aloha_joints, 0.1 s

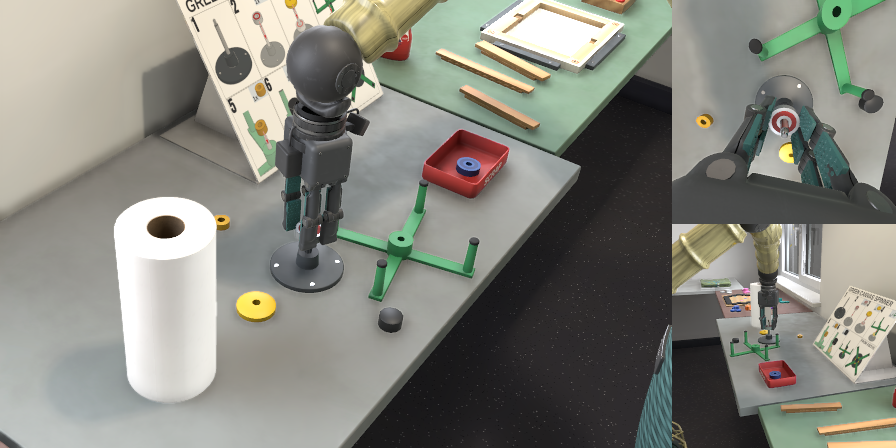R joints 131 24 52 112 -59 -62 13, 651 -21 76, 0 1 -100, -81 59 0, 33. Torso joints 402. Camera 299 802 779, 28 -74 -62, -90 -42 9
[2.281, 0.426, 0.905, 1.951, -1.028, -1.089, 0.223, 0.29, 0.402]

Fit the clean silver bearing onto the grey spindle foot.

[2.262, 0.420, 0.885, 1.962, -1.054, -1.056, 0.237, 0.19, 0.401]
